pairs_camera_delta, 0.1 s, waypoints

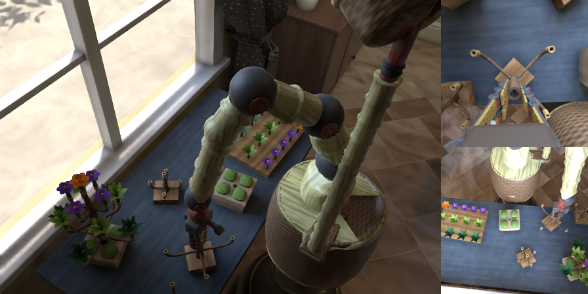R -72 336 1377, -2 67 75, 53 -63 57, 27. Base. Camera 1390, 3 -66 -75

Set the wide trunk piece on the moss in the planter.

position x=+0 y=-13 z=-16 rotation rx=+0.3 ry=-0.3 rz=-0.1 grip=-27 | base forward=+1 left=+0 turn_left=+0.0
